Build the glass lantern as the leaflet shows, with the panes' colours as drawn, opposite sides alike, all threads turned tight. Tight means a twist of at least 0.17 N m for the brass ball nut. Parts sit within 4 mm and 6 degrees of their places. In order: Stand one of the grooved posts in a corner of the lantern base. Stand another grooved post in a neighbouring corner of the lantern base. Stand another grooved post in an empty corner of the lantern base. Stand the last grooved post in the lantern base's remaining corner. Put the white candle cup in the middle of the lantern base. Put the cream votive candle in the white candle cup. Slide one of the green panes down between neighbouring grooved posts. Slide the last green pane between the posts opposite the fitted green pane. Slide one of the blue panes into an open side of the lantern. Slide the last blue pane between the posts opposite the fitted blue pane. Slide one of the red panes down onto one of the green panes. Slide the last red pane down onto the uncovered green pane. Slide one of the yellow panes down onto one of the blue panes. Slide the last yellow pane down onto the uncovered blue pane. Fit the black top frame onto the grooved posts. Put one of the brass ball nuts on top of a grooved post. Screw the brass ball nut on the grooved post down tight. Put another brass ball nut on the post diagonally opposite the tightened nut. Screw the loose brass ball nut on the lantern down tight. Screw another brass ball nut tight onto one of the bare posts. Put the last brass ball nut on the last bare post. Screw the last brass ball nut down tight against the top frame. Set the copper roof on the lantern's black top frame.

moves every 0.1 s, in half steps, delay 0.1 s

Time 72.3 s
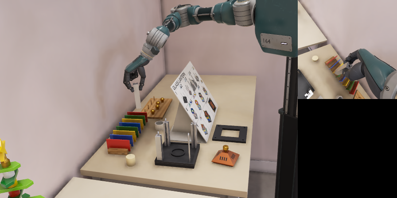C521 R479608565500600500400500496018t515531624i525564626m506564625r490542556l478541551e531548644

R600508404500524500500
R601510402500524500500
R603512403501524498500
R601510402501524498500e450538367
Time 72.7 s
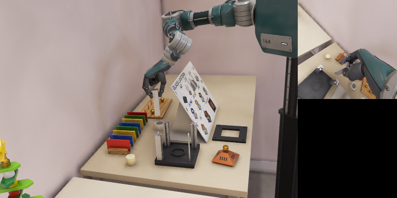C521 R500610544499600500401499513018t515531624i525564626m506564625r490542556l478541551e519554623

R600510404501522498500e461534360
R590510414501518498500e471510367
R576508429501512498500e479482385
R554504449501506498500e487472417
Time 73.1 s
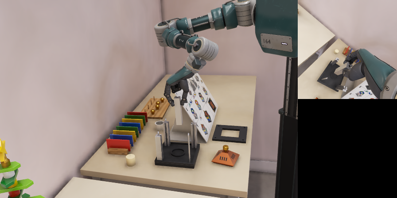C521 R517612527500600500403500526018t515531624i525564626m506564625r490542556l478541551e513558601

R537502468501504498500e494474443
R519500485
R507498495500500500500
hold
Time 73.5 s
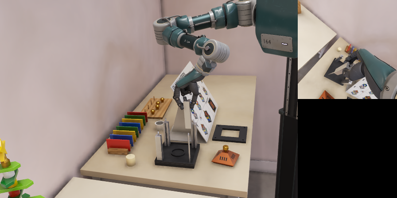C521 R523612521500600500404500528018t515531624i525564626m506564625r490542556l478541551e511553587

hold
hold
R504508500499498502500e499498506
R505516503495498504500t501511497i498493498m500495499e500494504
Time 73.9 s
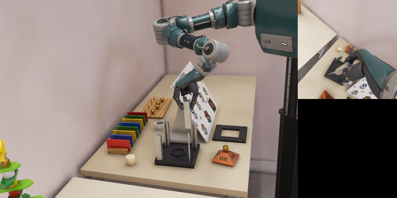C521 R523613522500600500404500527018t515531624i525564626m506564625r490542556l478541551e511553587

R504520505e499494506
R504518505495500504500e500492500
hold
hold
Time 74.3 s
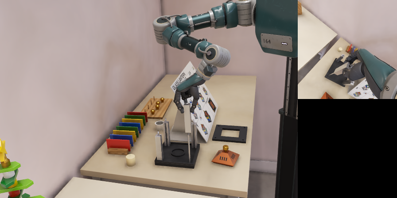C521 R523617522497600497404498527018t515531624i524564626m506564625r490542556l478541551e511552587

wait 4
R503500499
R502500501
R502500501
hold
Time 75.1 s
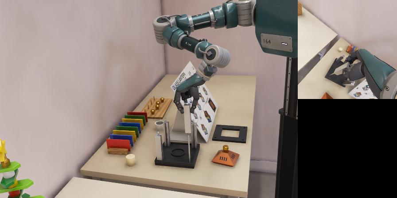C521 R523617522497600497404498527018t515531624i524564626m506564625r490542556l478541551e511552588

hold
R501504503
R497508505
R498512504
R502512501
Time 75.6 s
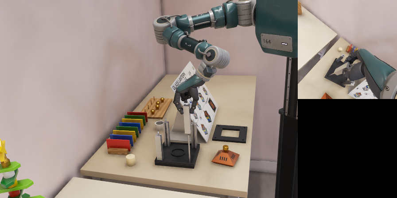C521 R522618523497600497404498527018t515531624i524564626m506564625r490542556l478541551e511553589

hold
hold
hold
R505500498503498499500
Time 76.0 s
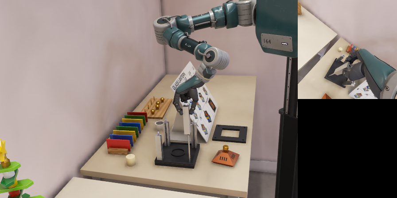C521 R522619523497600497404498527017t515531624i524564626m506564625r490542556l478541551e511553589

R507494495506498501500t500510498m500494498
R508490493e500490482
R506486492504500502500e499478481
R504490497504500502500t501512497i500495498
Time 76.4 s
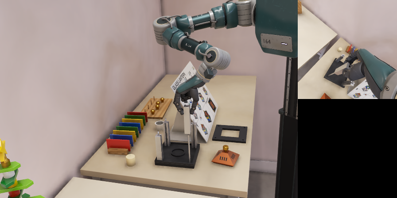C521 R523618522496600500404496526018t514530625i523563626m506563625r490542556l478541551e511551585

hold
hold
R504498500
hold
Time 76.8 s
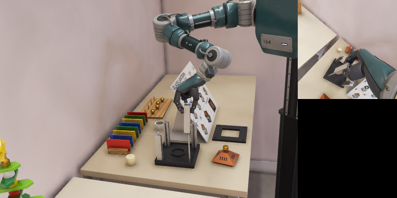C521 R523617522496600501404496526018t514530625i524563625m506563625r490542556l478541551e511550585

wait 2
R503498499
R503500499
R503504499
R504510500t502512497
R505512498
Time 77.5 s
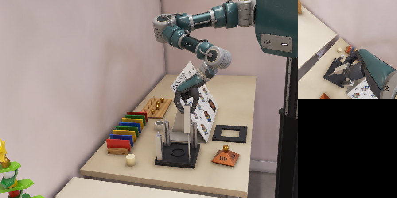C521 R523618522496600501404496526018t514530625i524563625m506563625r490542556l478541551e511551585

R503512499
R503508499
hold
hold
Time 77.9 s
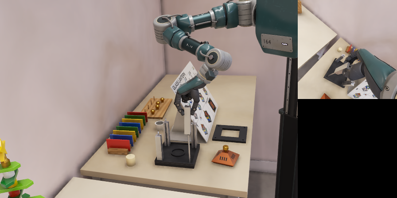C521 R523619522495600501404495526018t514530625i524563625m506563625r490542556l478541551e511551584

R502500501500504496500
R502494501501506494500
R500488500501506494500e499484502
R501484498500504496500e499480502
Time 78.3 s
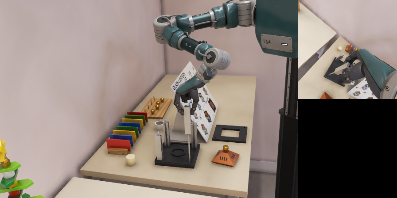C521 R523618522499600501404499529018t515530625i524563625m506563625r490542556l478541551e511550585

R502488496499502497500e498484504
R503496499
hold
hold
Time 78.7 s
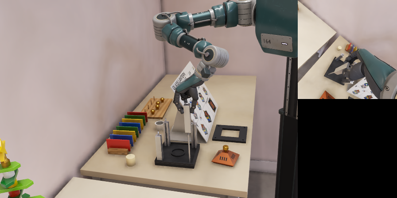C521 R522617522500600501405500530018t515530625i524563625m506563625r490542556l478541551e511548585

hold
R503504499t503512497
R503512499
R503514499
R503512499
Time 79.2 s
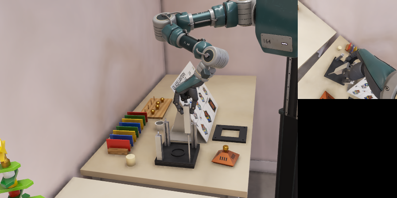C521 R522618522500600501405500530018t516530625i524563625m506563625r490542556l478541551e511549585

R503506499
Rt501512496
hold
hold
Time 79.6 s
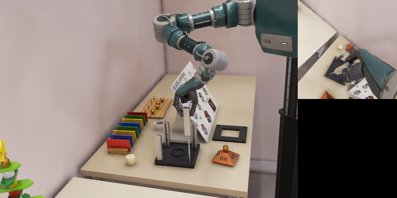C521 R522620522500600501405500530018t516530625i524563625m506563625r490542556l478541551e511550585

R503516499
R503538499
R504560500e505528491
R504576500499500502500e506538492
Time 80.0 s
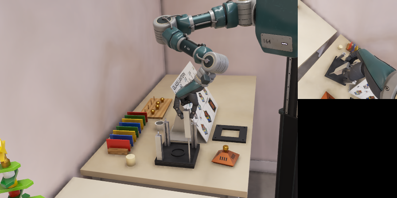C521 R522625522500600501405500530018t516530625i524563625m506563625r490542556l478541551e512554584

R504584500e509546491
R504586500499500502500e511548492
R503568499e509536491
R503548499e507524495
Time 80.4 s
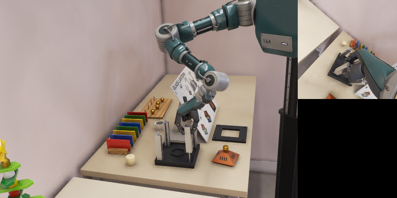C521 R523643522500600501405499530018t515530625i524563625m506563625r490542556l478541551e514563581

R503524499e503510499
hold
hold
hold
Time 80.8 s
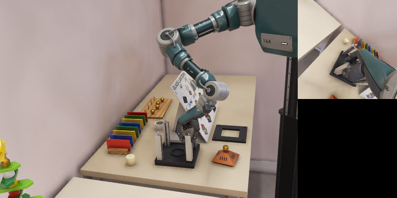C521 R523648522499600500405499530018t515530625i524563625m506563625r490542556l478541551e514565581

hold
Rt500512497
R501496498
hold
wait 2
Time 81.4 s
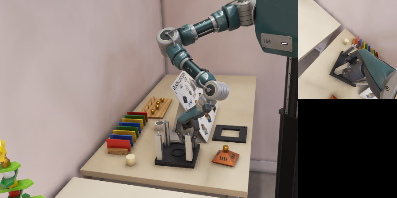C521 R523648522499600500405499530018t514530625i524563625m506563625r490542556l478541551e514565581

R502502501504500502500
R502506501505500503500
R502512501
R502514501i499497499m499495497
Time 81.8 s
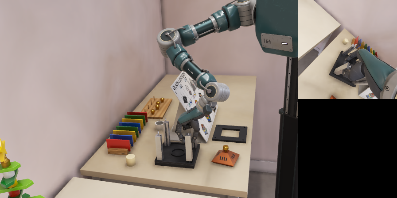C521 R523649522498600503405497530018t514530625i524562625m506563625r490542556l478541551e514565580

R503510499496500498500
R505504496493500496500
R504502497
R503502499499500502500
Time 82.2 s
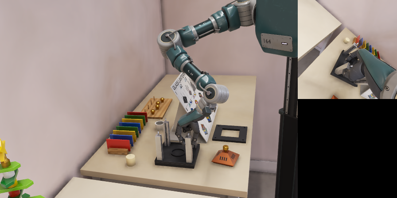C521 R523651522500600500405500530018t514530625i524563625m505563625r490542556l478541551e515566581

R503502499
hold
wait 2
Rt501506498i500498499m500497499
Rt499500500i500499500m500499500
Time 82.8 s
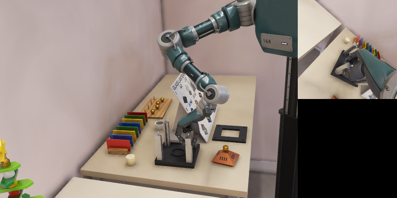C521 R523651522499600500405499530018t514530625i524563625m505563624r490542556l478541551e515567581

Rt500499500i500501500m500501500
Rt500499500i500502500m500502500
Rt500498500i500503500m500503500
Rt500498500i500503500m500503500
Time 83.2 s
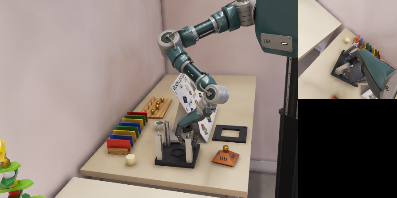C521 R523651522499600500405499530022t514528625i524565625m506565625r490542556l478541551e515567581

Rt501491499i500508500m500508500r500500503l500499501
Rt501493499m500506500r500499504l500498505
Rt501495500r500497504
Rm501501500r500499505
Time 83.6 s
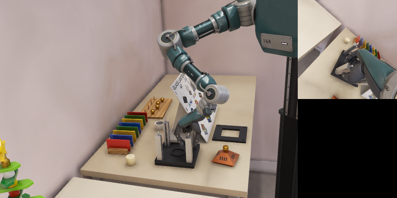C521 R523651522499600500405499530037t515521624i524573625m506572625r490542559l478540554e515567581

Rr500499505l501500502
Rr500500504
Rl500500502
Rr500500501l500500502
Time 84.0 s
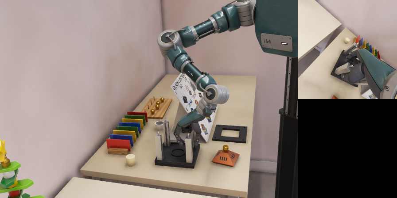C521 R523651522499600500405499530038t515520625i524573625m507573625r490540565l478539558e515567581

Rr500500501
R503490499
R503474499
R503454499
R504436500l500500501e489462508
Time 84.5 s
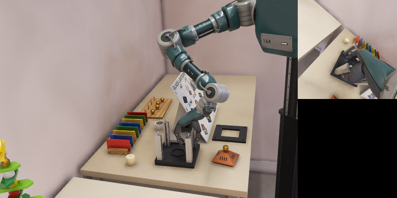C521 R523649522499600500405499530038t515520625i524573625m507573625r490540566l478539559e514566581

R499434502500498500500t500495500i500506501m500506501e488456510
R491440504500496500500t500489500i500511501m500512501
R474454511501490498500t500487500i500512500m500513500
R452464522502480501500
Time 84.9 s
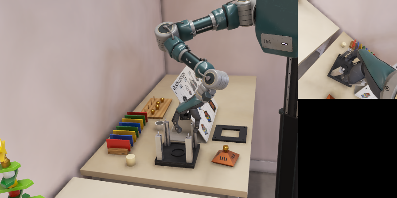C521 R521635523499600500404499528054t515513625i524582626m507582626r490540566l478539560e512556586

R427478536502466501500
R406488545500448500500e506448618
R392496550500432500500e519454632
R390502550499422502500e530464627
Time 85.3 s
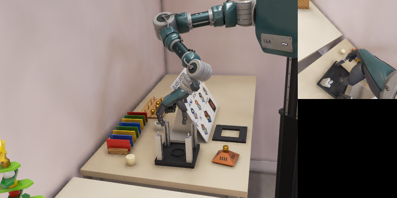C521 R504631531500600500400500498066t515506625i524587625m507587625r490540566l478539560e513546608

R396506551499422502500e534468608
R409506552497428501500e534480586
R426506551498436499500e529494565
R440506554499444502500
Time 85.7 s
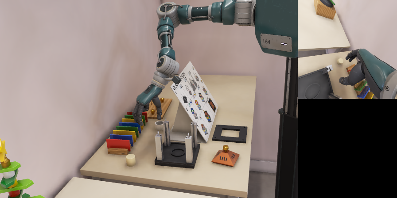C521 R482632542501600500415501447066t515506625i524587625m507587625r490540566l478539560e520542627

R454508553499452502500
R470504545499464502500
R482502534499472502500
R490502531499476502500e502484501
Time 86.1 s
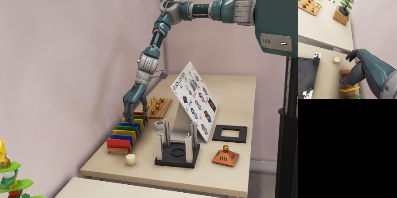C521 R473634553500600500437500423066t515506625i524587625m507587625r490540566l478539560e521536630

R492502532499478502500e507506513
R496504534500478500500e515532531
R503504542502470501500
R510506555502462501500
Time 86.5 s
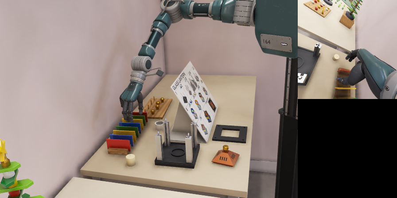C521 R471635560500600500451500413066t515506625i524587625m507587625r490540566l478539560e524540635

R513506561500458500500
R524504569500450500500e535542541
R537506580499440502500
R551508592499430502500
